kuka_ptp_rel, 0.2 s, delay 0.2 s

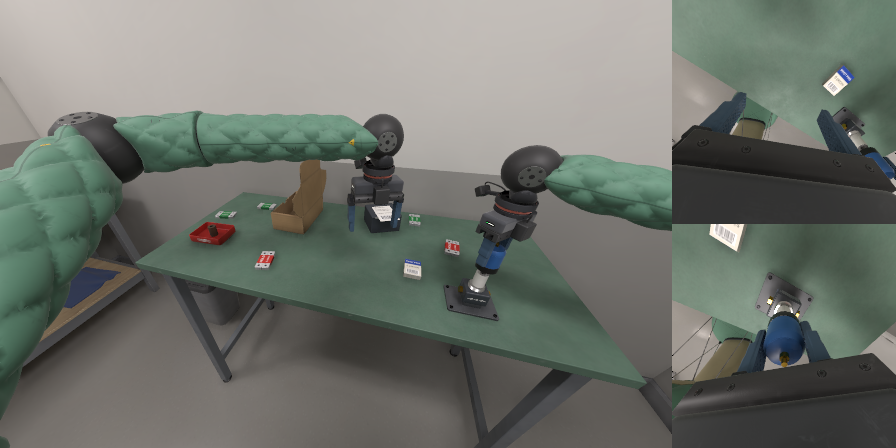R joints -36 95 48 135 101 -96 -147, 496 -435 1059, 0 -1 -100, 28 -96 0, 45. L joints 105 12 -90 105 -76 89 -88, 614 -182 1102, 1 0 -100, 0 -100 0, 100. Torso joints 622. Base. Head -9 31. Camera 150 -17 1403, 84 -13 -53, -15 -99 0

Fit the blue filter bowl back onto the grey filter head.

R: PTP_REL {A1 0.44, A2 0.19, A3 -0.44, A4 0.03, A5 0.08, A6 0.08, A7 0.13}
R: GRIP(35.5)
L: PTP_REL {A1 -0.01, A2 0.13, A3 0.02, A4 0.08, A5 0.01, A6 -0.02, A7 -0.04}
